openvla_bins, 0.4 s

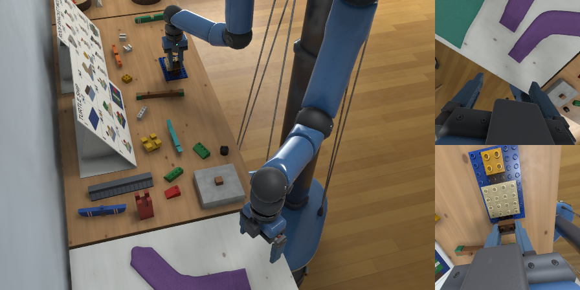R -170 -334 1936, -2 69 73, 96 -18 20, 30. L 103 235 1149, -2 69 73, -64 -57 52, 94. Base. Camera 1258, 2 -69 -73

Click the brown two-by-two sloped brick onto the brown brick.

127 131 131 128 128 129 4 128 128 128 128 128 128 255 128 128 128
